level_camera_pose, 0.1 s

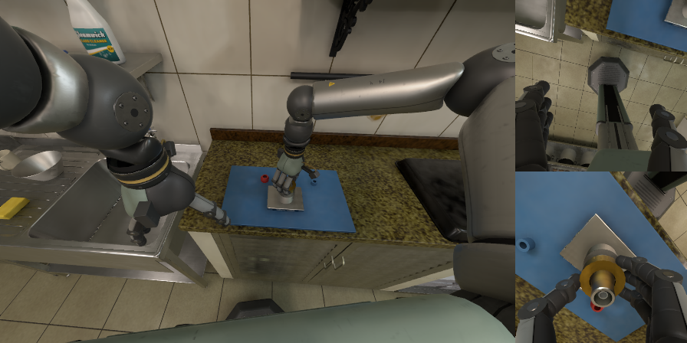R 112 493 387, 1 100 -3, -70 -1 -71, 51, tips 0 -33 145, 23 27 145, 0 35 147, -23 28 146. L -138 307 145, 0 100 0, 99 0 10, 126, tips 0 76 145, 23 -74 147, 0 -74 147, -23 -74 147. Base. Camera 609, 0 74 67, 100 0 0
R528623347501600497430499429051t500500500i500500500m500500500r500500500 L465577286500600500599500510126t500500500i500500500m500500500r500500500 B500500500

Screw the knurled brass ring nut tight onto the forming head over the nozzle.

R528624346500600497405499468036t500514497i500497500m500487498r500496499
